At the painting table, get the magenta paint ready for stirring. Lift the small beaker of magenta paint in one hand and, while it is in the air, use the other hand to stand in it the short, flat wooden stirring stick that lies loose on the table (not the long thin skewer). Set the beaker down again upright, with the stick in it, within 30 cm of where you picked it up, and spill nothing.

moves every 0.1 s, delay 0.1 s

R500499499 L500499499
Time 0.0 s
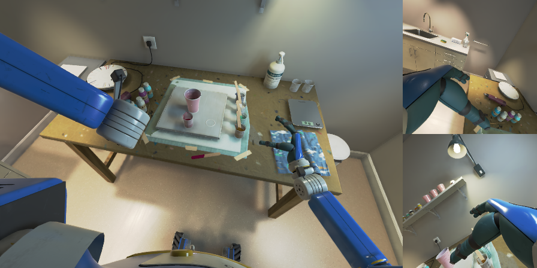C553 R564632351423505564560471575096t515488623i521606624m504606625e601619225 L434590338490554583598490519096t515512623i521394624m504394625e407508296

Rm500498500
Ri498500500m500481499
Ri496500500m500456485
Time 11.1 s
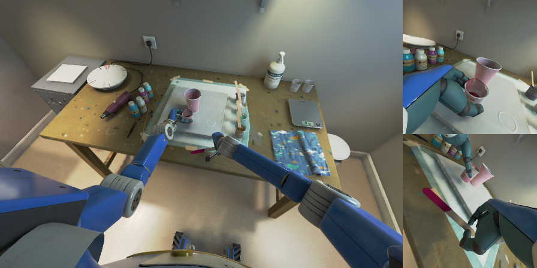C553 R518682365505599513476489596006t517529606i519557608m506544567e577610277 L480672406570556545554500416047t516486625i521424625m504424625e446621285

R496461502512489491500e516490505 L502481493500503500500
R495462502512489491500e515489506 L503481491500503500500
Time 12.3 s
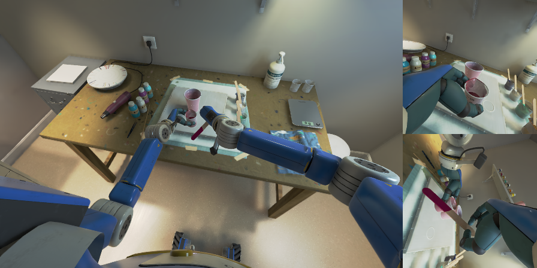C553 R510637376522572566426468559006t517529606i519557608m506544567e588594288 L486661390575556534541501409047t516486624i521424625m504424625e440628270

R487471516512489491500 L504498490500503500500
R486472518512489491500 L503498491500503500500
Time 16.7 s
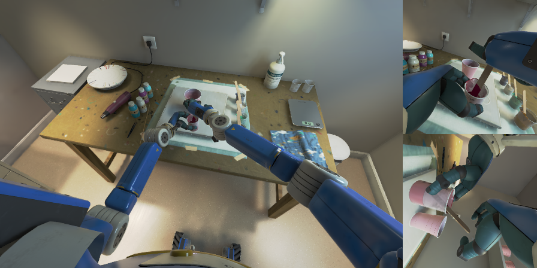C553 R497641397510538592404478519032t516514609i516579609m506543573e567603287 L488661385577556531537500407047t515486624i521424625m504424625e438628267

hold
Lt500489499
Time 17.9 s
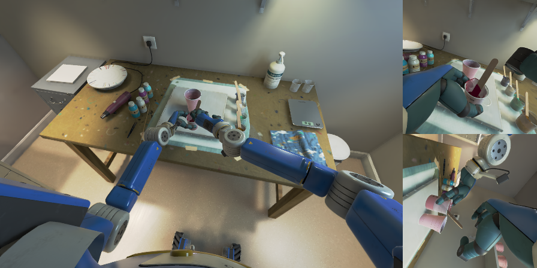C553 R507638374509538592404478519032t516514609i516579609m506544574e591603278 L487661389576556533539500408047t515486624i521424625m504424625e439627270

R515497465 L491505524500494501500
R510498476 L490508526500494500500
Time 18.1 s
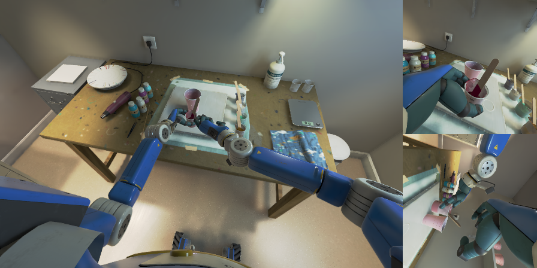C553 R510637366509538592404478519032t516514609i516579609m506544574e597603274 L485662394575556536543500410047t515486624i521424625m504424625e441626274

R505498486 L490513525500493500500
L490518522500493500500
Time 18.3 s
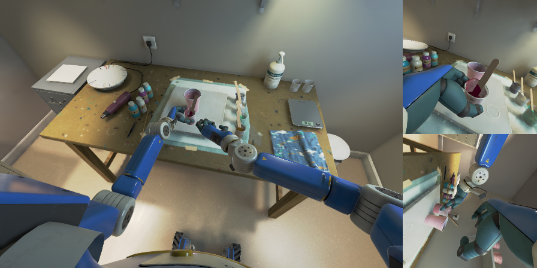C553 R512637363509538592404478519032t516514609i516579609m506544574e599603271 L483665400573556539547500412047t515486624i521424625m504424625e442624279

L493522516500494500500
L495523511500494501500
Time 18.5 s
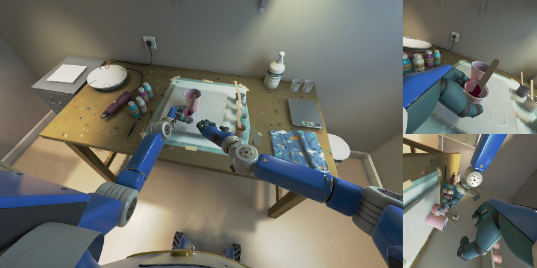C553 R512637363510538592404478519032t516514609i516579609m506544574e599603271 L481668403572556541550500413047t515486624i521424625m504424625e443623281

L498521506500495501500
L500517502
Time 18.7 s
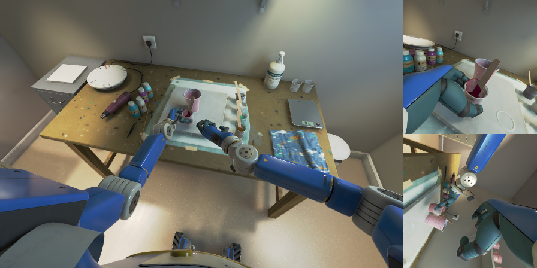C553 R512637363510538592404478519032t516514609i516579609m506544574e599603271 L481674405570556544554500416047t515486624i521424625m504424625e445621285

L500514500
L499511499500499500500
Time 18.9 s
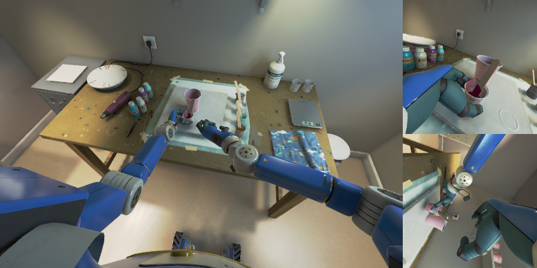C553 R512637363510538592404478519032t516514609i516579609m506544574e599603271 L480678406569556545555500416047t515486624i521424625m504424625e445619289

L499506499
L499503498
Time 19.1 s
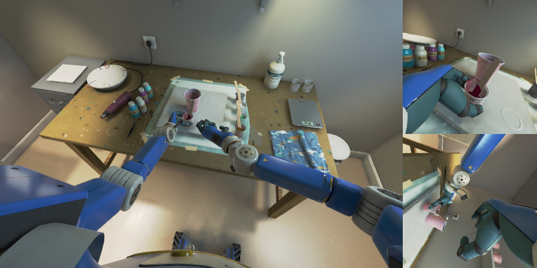C553 R512637363510538592404478519032t516514609i516579609m506544574e599603271 L480680406569556546555500417047t515486624i521424625m504424625e446618290

hold
hold
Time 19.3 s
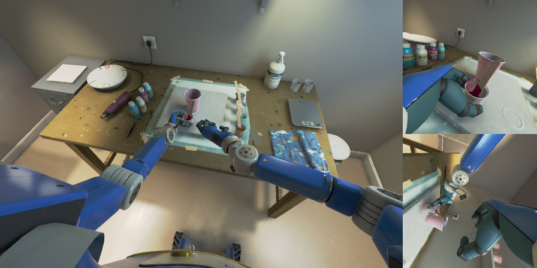C553 R512637363509538592404478519032t516514609i516579609m506544574e599603271 L480681406569556546555500417047t515486624i521424625m504424625e445618291

hold
hold
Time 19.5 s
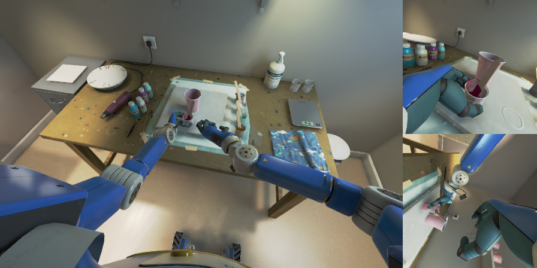C553 R512637363509538592404478519032t516514609i516579609m506544574e599603271 L480681406569556546555500417047t515486624i521424625m504424625e445618291

hold
R500500499
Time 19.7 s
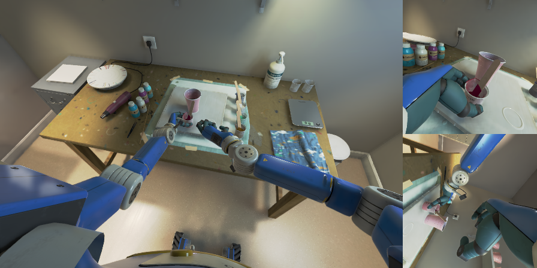C553 R512637363509538592404478519032t516514609i516579609m506544574e599603271 L480681406569556546555500417047t515486624i521424625m504424625e445618291

hold
hold
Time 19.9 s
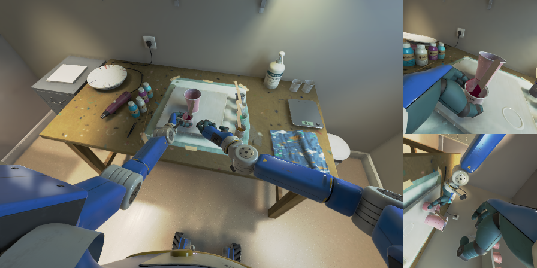C553 R512637363509538592404478519032t516514609i516579609m506544574e599604271 L480681406569556546555500417047t515486624i521424625m504424625e445618291

R499499500
hold
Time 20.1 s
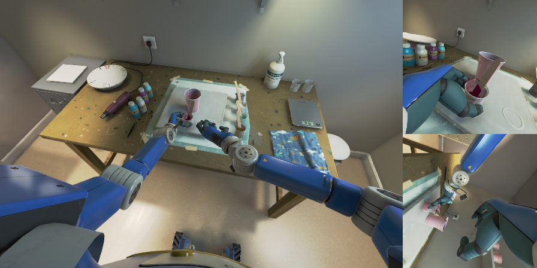C553 R511637363509538592404478519032t516514609i516579609m506544574e599604271 L480681406569556546555500417047t515486624i521424625m504424625e445618291

Lt500491499i500505499m500503499
Lt500497500i500502500m500501500
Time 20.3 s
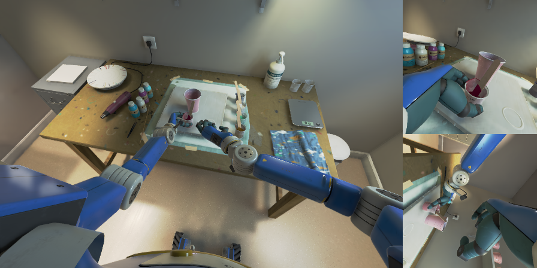C553 R511637363509538592404478519032t516514609i516579609m506544574e599604271 L480681406569556546555500417047t515486624i521424625m504424625e445618291

Lt500501500i500499500m500499500
Lt500503500i500497500m500497500
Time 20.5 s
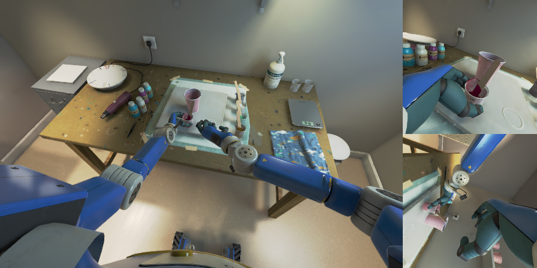C553 R511637363509538592404478519032t516514609i516579609m506544574e599604271 L480681406569556546555500417049t515487624i521423625m504424625e445618291

Lt500505500i500495500m500495500
Lt500512500i500486500m500486500
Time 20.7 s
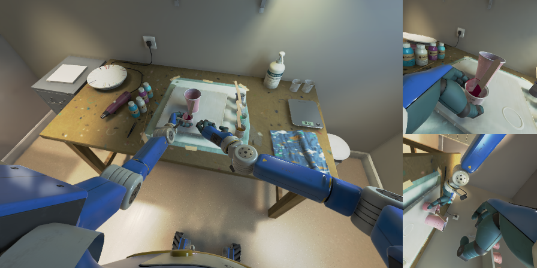C553 R511637363509538592404478519032t516514609i516579609m506544574e599604271 L480681406569556546555500417052t515489624i521422625m504422625e445618291

Lt500508500i500489500m500488500
Lm500492500
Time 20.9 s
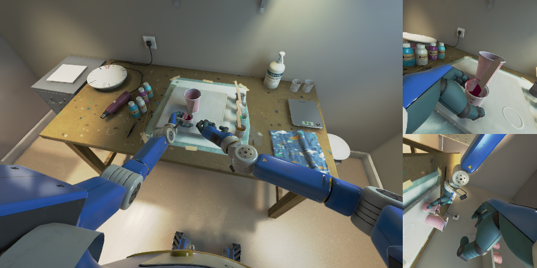C553 R511637363509538592404478519032t516514609i516579609m506544574e599604271 L480681406569556546555500417067t515495624i521414626m504414625e445618291

Lm500498500
hold
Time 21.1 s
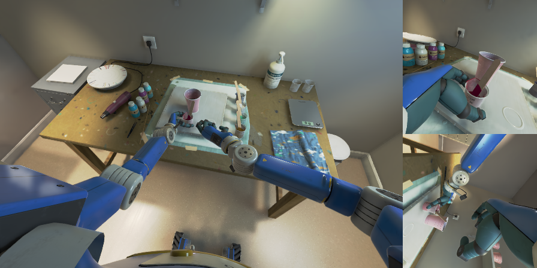C553 R511637363509538592404478519032t516514609i516579609m506544574e599604271 L480681406569556546555500417072t515497624i521410625m504410625e445618291

hold
Lt500499500
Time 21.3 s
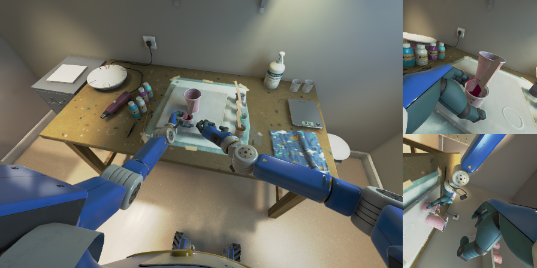C553 R511637363509538592404478519032t516514609i516579609m506544574e599604271 L480681406569556546555500417073t515497624i521410625m504410625e445618291

hold
hold
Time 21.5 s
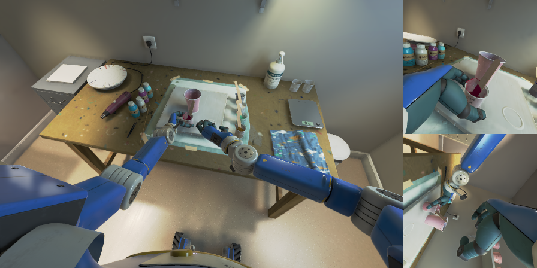C553 R511637363509538592404478519032t516514609i516579609m506544574e599604271 L480681406569556546555500417072t515497624i521410625m504410625e445618291

hold
L496494496
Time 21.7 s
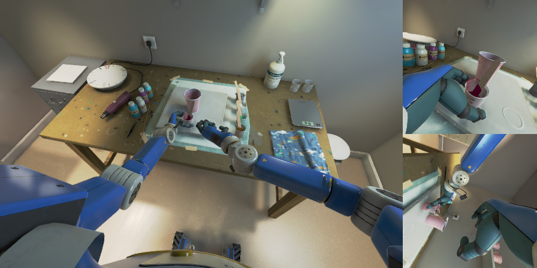C553 R511637363509538592404478519032t516514609i516579609m506544574e599604271 L480681406569556546555500417072t515497624i521410625m504410625e445618291

L491489492
L483481487
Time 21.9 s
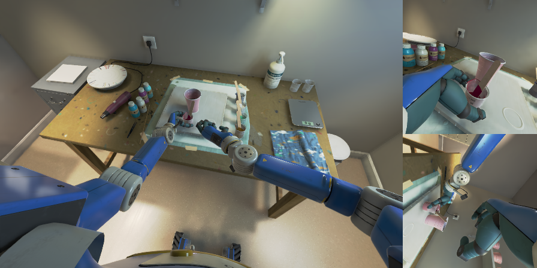C553 R511638363509538592404478519032t516514609i516579609m506544574e598604271 L478679405569556546555500417072t515497624i521410625m504410625e444620287

R500498498 L476473483
L471466481e486515466
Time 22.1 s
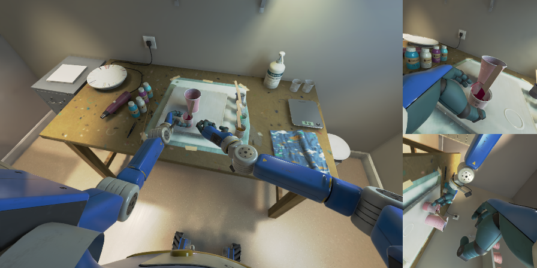C553 R511637363509538592404478519032t516514609i516579609m506544574e598604271 L474674401569557546555500417072t515497624i521410625m504410625e442623280

L471461481
L474460482
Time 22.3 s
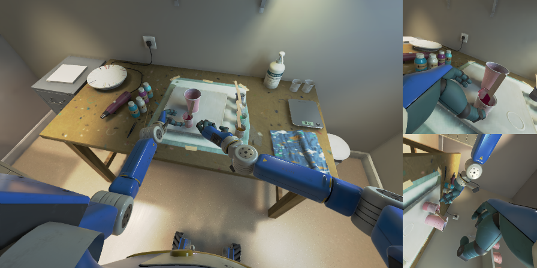C553 R511637363509538592404478519032t516514609i516579609m506544574e599604271 L467666398569557546555500417072t515497624i521410625m504410625e439626273

L476461484
L481467487
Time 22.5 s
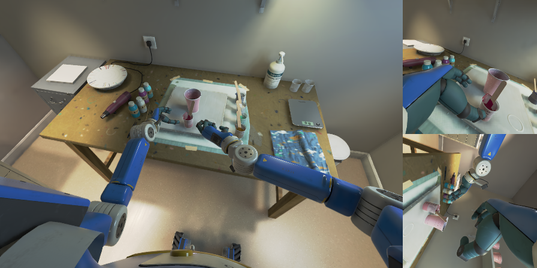C553 R511637363509538592404478519032t516514609i516579609m506544574e599604271 L462658394569557546555500417072t515497624i521410625m504410625e436627269

L487476491
L494486495
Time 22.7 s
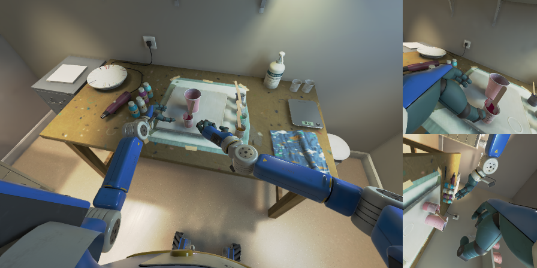C553 R512637363509538592404478519032t516514609i516579609m506544574e599604271 L459653392569557546555500417072t515497624i521410625m504410625e433628266

L498494498
hold
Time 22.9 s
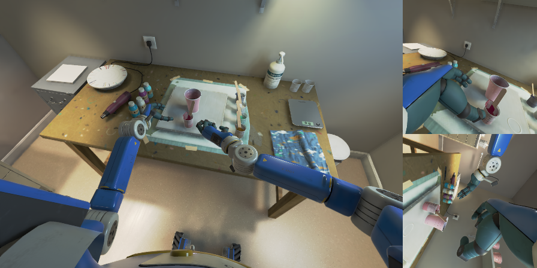C553 R512637363510538592404478519032t516514609i516579609m506544574e599604271 L459652392569556546555500417072t515497624i521410625m504410625e433628266

L501499499
hold
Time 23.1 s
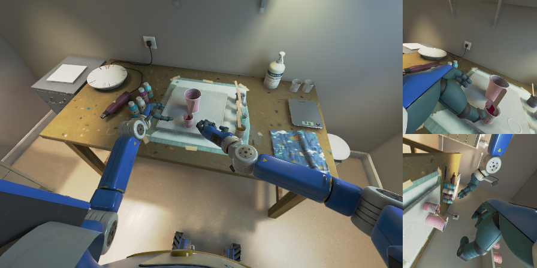C553 R511637363510538592404478519032t516514609i516579609m506544574e599604271 L459652392569556546555500417072t515497624i521410625m504410625e433628266

hold
hold
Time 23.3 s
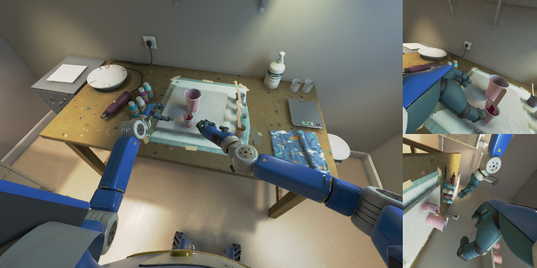C553 R511637363510538592404478519032t516514609i516579609m506544574e599604271 L459652392569556546555500417072t515497624i521410625m504410625e433628266

hold
hold
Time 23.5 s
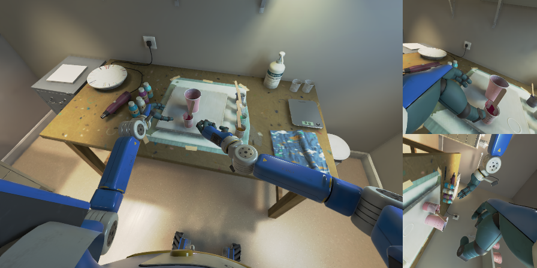C553 R511637363509538592404478519032t516514609i516579609m506544574e599604271 L459652392569556546555500417072t515497624i521410625m504410625e433628266

hold
hold
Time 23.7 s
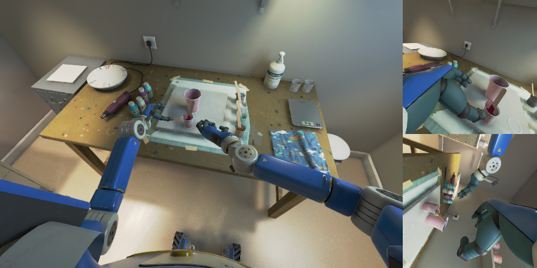C553 R511637363509538592404478519032t516514609i516579609m506544574e599604271 L459652392569556546555500417072t515497624i521410625m504410625e433628266

hold
hold
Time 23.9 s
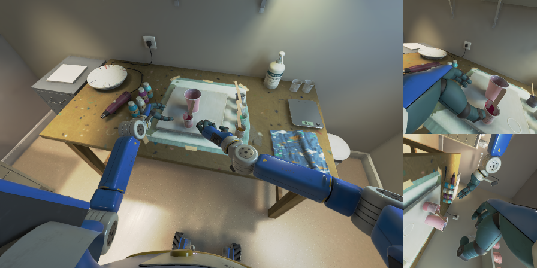C553 R511637363509538592404478519032t516514609i516579609m506544574e599604271 L459652392569556546555500417072t515497624i521410625m504410625e433628266

hold
hold
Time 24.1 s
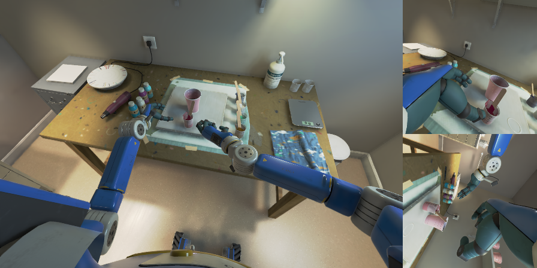C553 R511637363509538592404478519032t516514609i516579609m506544574e599604271 L459652392569556546555500417072t515497624i521410625m504410625e433628266

hold
hold
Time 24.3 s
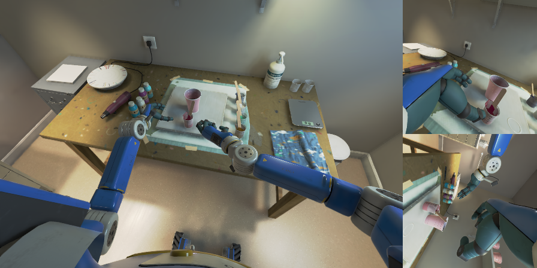C553 R511637363509538592404478519032t516514609i516579609m506544574e599604271 L459652392569556546555500417072t515497624i521410625m504410625e433628266

done
